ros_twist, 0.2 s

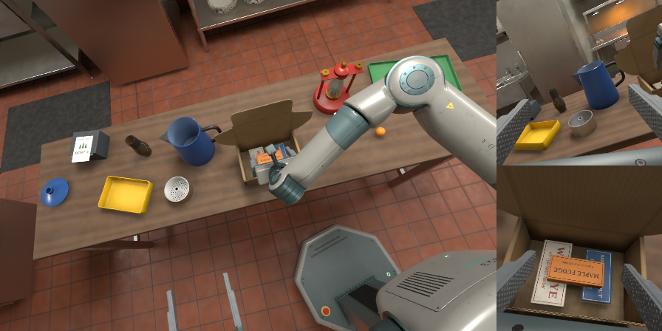R 602 142 136, 62 -16 -77, -25 -97 0, 114. L 339 492 269, 98 -18 -7, -20 -94 -26, 128. Base. Camera 335 275 911, 33 -6 -94, -46 -88 -11

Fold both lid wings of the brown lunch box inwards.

right_twist: {linear: {x: 0.000, y: 0.000, z: 0.000}, angular: {x: 0.00, y: 0.00, z: 0.00}}
right_gripper: {position: 0.114}
left_twist: {linear: {x: 0.000, y: -0.002, z: 0.001}, angular: {x: 0.00, y: 0.00, z: 0.00}}
left_gripper: {position: 0.128}
cmd_vel: {linear: {x: -0.002, y: 0.006}, angular: {z: -0.01}}
